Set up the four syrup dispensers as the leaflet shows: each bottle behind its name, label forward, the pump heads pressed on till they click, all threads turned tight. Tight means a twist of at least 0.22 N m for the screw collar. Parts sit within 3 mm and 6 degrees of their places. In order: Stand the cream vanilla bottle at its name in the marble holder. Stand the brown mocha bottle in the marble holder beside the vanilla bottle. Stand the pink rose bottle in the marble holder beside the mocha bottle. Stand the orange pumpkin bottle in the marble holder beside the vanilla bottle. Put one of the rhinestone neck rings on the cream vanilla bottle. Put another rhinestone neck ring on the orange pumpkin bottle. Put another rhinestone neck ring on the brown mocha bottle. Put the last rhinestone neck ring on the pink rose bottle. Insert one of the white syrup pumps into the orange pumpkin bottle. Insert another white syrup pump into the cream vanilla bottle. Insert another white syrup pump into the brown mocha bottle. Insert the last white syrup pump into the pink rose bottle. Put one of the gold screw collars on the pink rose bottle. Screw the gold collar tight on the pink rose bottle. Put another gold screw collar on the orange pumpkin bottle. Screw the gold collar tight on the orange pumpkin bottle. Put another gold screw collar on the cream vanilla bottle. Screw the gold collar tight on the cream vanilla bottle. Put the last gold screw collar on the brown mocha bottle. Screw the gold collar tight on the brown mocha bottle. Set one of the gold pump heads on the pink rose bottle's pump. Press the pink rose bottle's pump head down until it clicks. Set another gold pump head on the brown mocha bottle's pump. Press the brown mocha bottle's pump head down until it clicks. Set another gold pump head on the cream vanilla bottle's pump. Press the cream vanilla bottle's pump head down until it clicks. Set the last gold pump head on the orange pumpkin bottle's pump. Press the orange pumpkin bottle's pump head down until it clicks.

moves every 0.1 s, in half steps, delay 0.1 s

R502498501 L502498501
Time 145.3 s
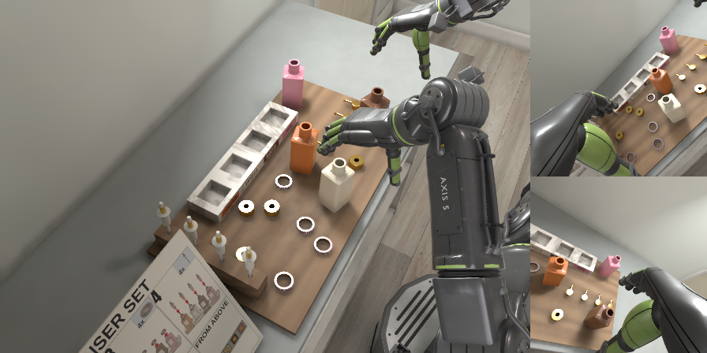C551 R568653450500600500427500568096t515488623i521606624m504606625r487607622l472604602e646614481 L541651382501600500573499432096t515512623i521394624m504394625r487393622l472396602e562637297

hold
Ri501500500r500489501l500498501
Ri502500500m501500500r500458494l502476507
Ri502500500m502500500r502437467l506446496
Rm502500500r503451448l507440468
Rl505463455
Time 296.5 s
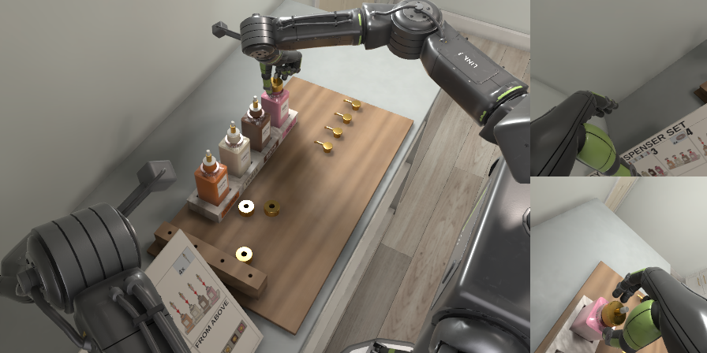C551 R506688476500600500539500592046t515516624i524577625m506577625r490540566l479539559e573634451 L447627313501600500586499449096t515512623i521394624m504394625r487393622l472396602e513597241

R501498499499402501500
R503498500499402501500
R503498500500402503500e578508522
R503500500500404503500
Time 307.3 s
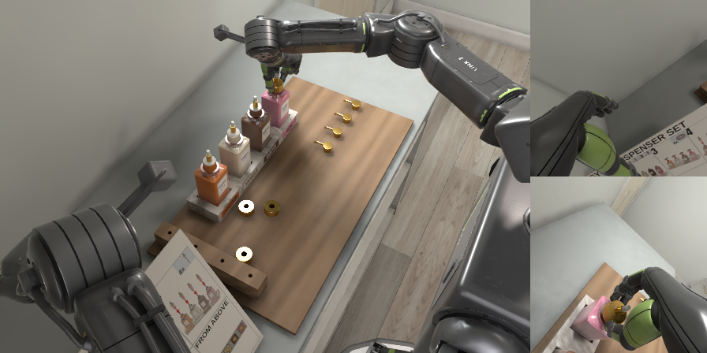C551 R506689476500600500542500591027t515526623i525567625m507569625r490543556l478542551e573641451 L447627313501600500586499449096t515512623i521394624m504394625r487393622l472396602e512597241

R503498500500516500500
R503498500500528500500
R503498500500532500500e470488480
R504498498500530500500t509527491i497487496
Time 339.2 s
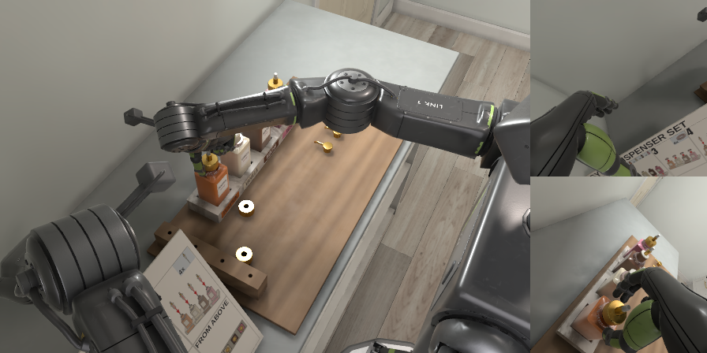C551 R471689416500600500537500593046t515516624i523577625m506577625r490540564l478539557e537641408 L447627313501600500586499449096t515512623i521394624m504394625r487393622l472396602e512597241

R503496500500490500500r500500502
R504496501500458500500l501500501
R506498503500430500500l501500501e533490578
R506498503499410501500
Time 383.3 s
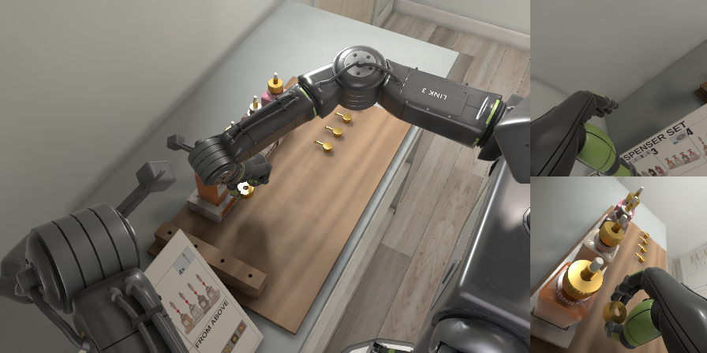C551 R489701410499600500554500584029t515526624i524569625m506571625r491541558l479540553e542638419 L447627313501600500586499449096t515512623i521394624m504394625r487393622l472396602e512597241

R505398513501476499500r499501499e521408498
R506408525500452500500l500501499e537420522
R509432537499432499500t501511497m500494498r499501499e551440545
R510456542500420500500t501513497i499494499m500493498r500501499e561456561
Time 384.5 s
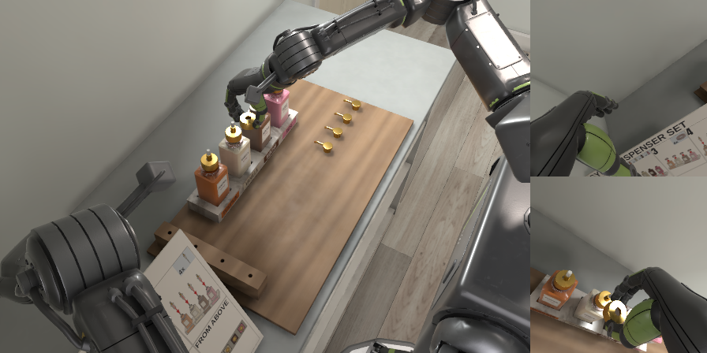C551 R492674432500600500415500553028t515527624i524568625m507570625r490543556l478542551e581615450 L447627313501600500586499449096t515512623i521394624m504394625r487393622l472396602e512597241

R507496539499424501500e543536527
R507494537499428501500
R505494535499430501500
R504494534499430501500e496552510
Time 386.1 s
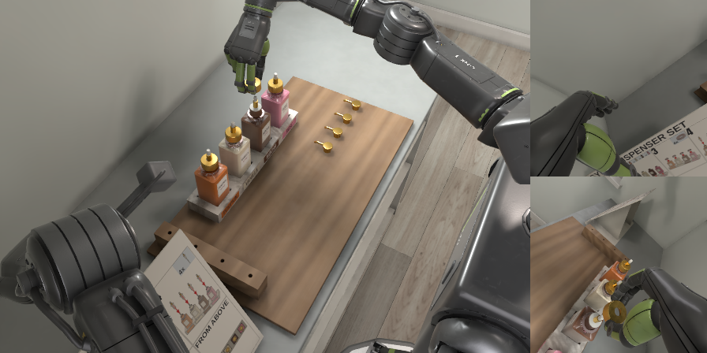C551 R494671456500600499458499409028t516526624i524569625m506570625r490543556l478542551e566635446 L447627313501600500586499449096t515512623i521394624m504394625r487393622l472396602e512597241

Rt500512497m500494498
hold
hold
R504498498e497492500
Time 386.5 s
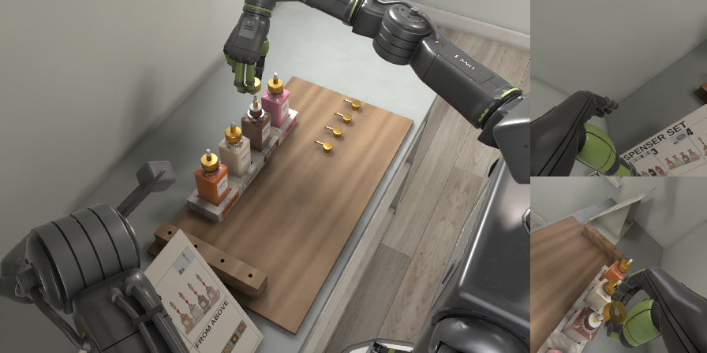C551 R494671456500600500458500409028t516526624i524569625m506570625r490543556l478542551e565635446 L447627313501600500586499449096t515512623i521394624m504394625r487393622l472396602e512597241

R506498497
R504498498500498500500
hold
R504498498500500500500
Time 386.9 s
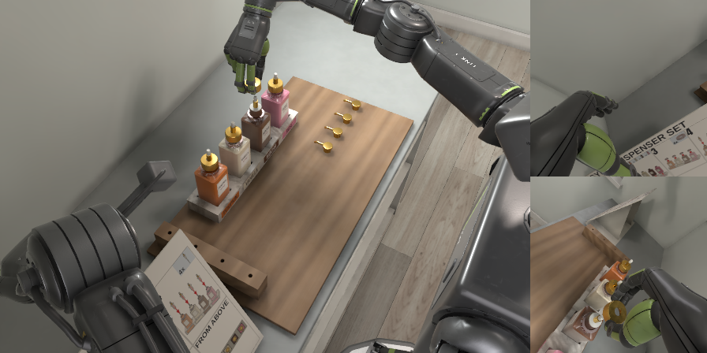C551 R494671456500600500459500409028t516526624i524569625m506570625r490543556l478542551e566634446 L447627313501600500586499449096t515512623i521394624m504394625r487393622l472396602e512597240

hold
R506508500
R506522500501500501500
R508532500
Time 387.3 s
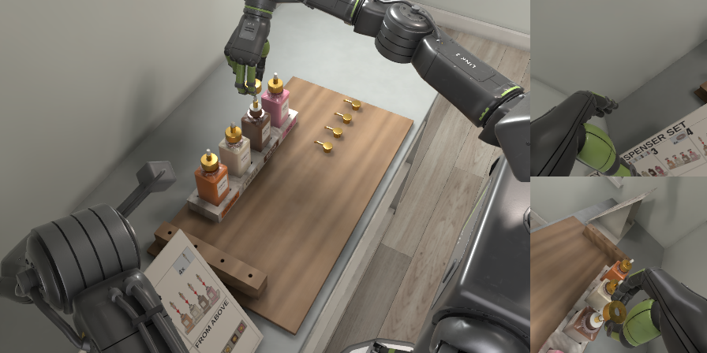C551 R495673456500600500458500409028t516526624i524569625m506570625r490543556l478542551e566634446 L447627313501600500586499449096t515512623i521394624m504394625r487393622l472396602e512597240

R510536501500500503500
R507530501
R506520500
R503516497
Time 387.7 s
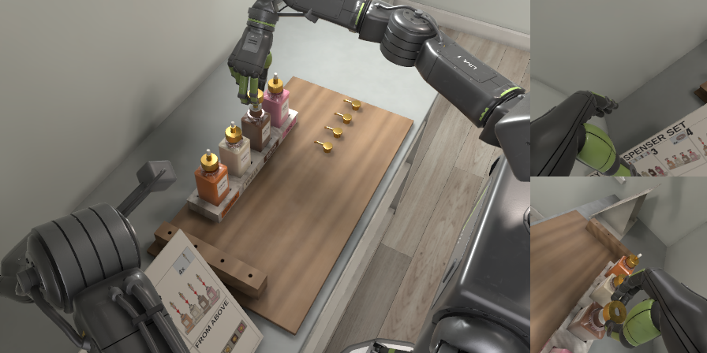C551 R496680456499600500458500409028t516526624i524569625m506570625r490543556l478542551e570639449 L447627313501600500586499449096t515512623i521394624m504394625r487393622l472396602e512597240

R501516499
R503510500
Rt499512498
R504498498
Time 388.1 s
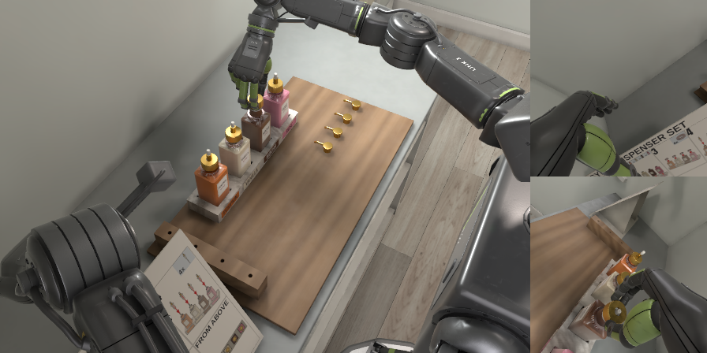C551 R495683456499600500458500409028t516526624i524569625m506570625r490543556l478542551e570641449 L447627313501600500586499449096t515512623i521394624m504394625r487393622l472396602e512597240

hold
hold
R503500500
hold
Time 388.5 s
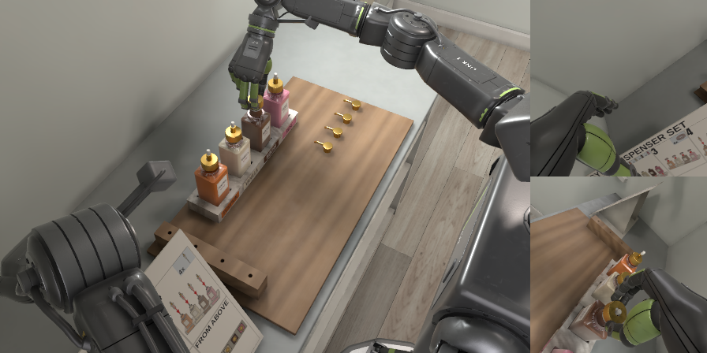C551 R496683456499600500458500409028t515526625i524569625m506571625r490543556l478542551e570641450 L447627313501600500586499449096t515512623i521394624m504394625r487393622l472396602e512597240

R503502500
R503504500
R503506500
R501504499
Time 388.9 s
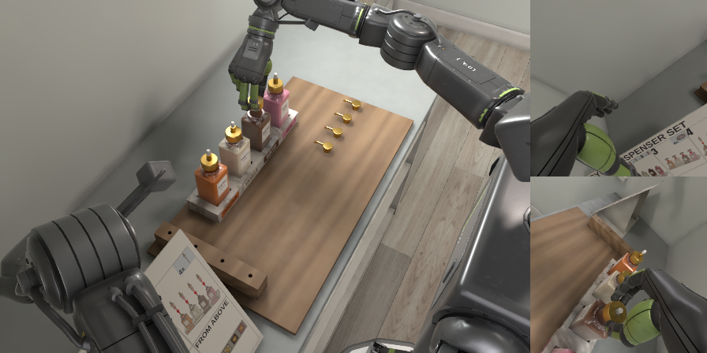C551 R496684456499600500458500409028t515526625i524569625m506571625r490543556l478542551e570641450 L447627313501600500586499449096t515512623i521394624m504394625r487393622l472396602e512597240

R503504497
R503506497
R503510500
R503510500
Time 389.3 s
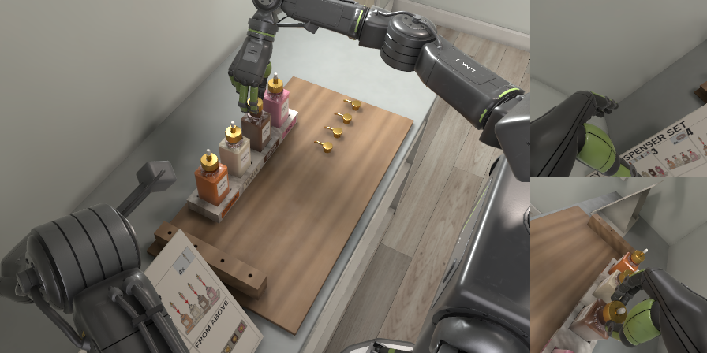C551 R495686456499600500458500409028t515526625i524569625m506571625r490543556l478542551e570642450 L447627313501600500586499449096t515512623i521394624m504394625r487393622l472396602e512597240

R504510501t501514496i499494499m500493498
R504510501t502515496i499493499m500492498
R503508500501500499500t502517495i499492498m500491497
R503498500500500500500t502516495m500490497
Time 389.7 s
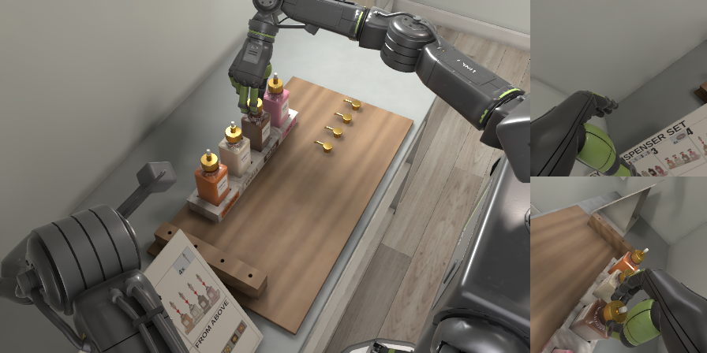C551 R495686456499600500458500409028t515527624i523569626m506571625r490543556l478542551e570642449 L447627312501600500586499449096t515512623i521394624m504394625r487393622l472396602e512597241

hold
hold
hold
hold
hold
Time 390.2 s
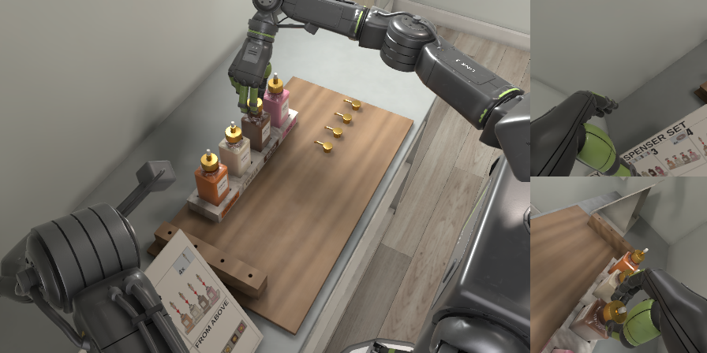C551 R495686456499600500458500409028t515527624i524569625m506571625r490543556l478542551e570642450 L447627313501600500586499449096t515512623i521394624m504394625r487393622l472396602e512597241

R501500501t501512497i499494499m500493498
R500500503t501511497
R500500500t501512497
R500500497t501514497m500492498
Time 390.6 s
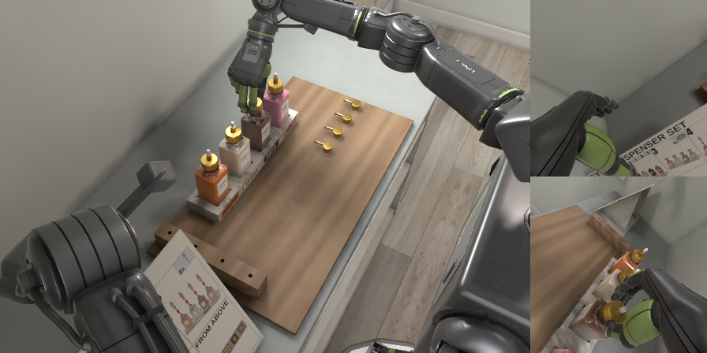C551 R495686456499600500458500409028t516527624i523569625m506571625r490543556l478542551e569642449 L447627313501600500586499449096t515512623i521394624m504394625r487393622l472396602e512597241

Rt501516496i499492498m500491497
R503500497
R504500496
R506500497
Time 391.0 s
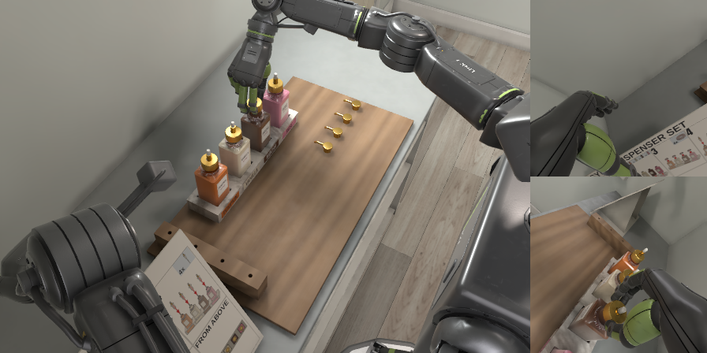C551 R495686456499600500458500409028t516526624i523568625m506570625r490543556l478542551e570642449 L447627313501600500586499449096t515512623i521394624m504394625r487393622l472396602e512597241

hold
R507500498
R507500501
hold
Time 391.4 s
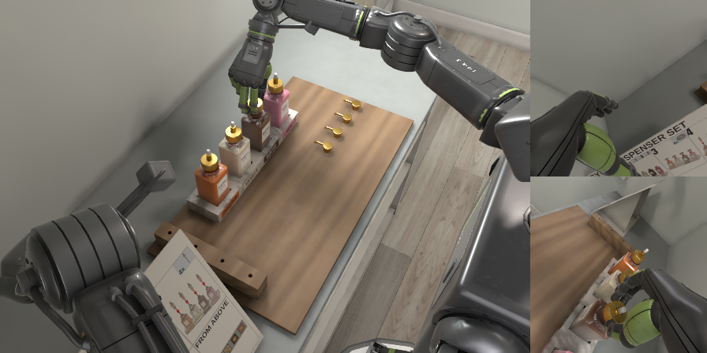C551 R495686456499600500458500409028t515527624i523568625m506570625r490543556l478542551e571642450 L447627313501600500586499449096t515512623i521394624m504394625r487393622l472396602e512597241

R503500503
R503498503t500512497i500495499m500494498
R501498501
R501498501
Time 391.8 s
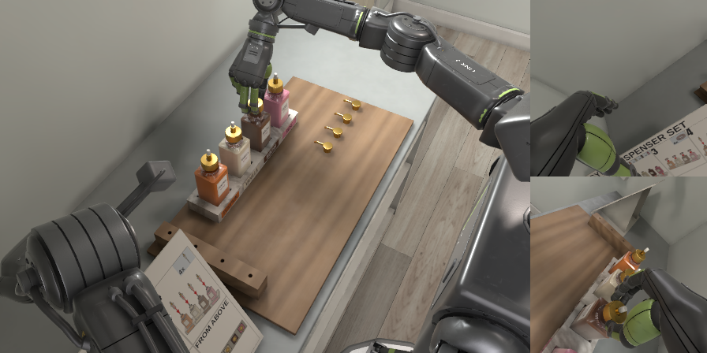C551 R496686456499600500458500409028t515526624i524568625m506571625r490543556l478542551e570643450 L447627313501600500586499449096t515512623i521394624m504394625r487393622l472396602e512597240

R500498500501500499500
hold
hold
hold
